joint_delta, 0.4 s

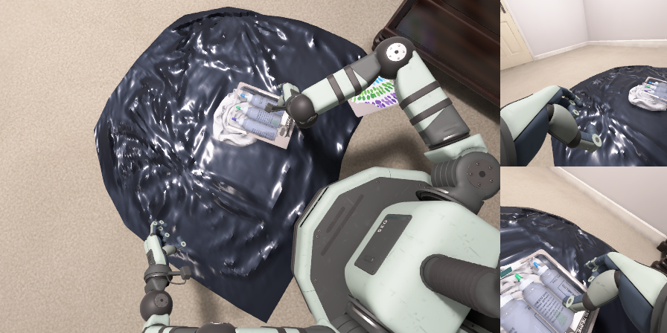R joints 91 33 72 102 84 40 60, 536 -215 134, 35 25 -90, 38 -92 -11, 42, tips 13 7 105, 13 86 105, 5 37 63, -8 34 56. L joints 127 18 -34 94 -69 -2 -3, 532 275 254, -2 -61 -79, -99 12 -6, 24, tips 13 -14 91, 14 -63 92, 5 -37 62, -8 -34 55. Torso joints 8. Camera 393 101 1122, 9 -10 -99, -81 -59 -1

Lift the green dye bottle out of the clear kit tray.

R529279374250452359488493t500509500i500500500m500500500r499500500 L445477533411491433497493t500496500i500507500m500500501r499500500
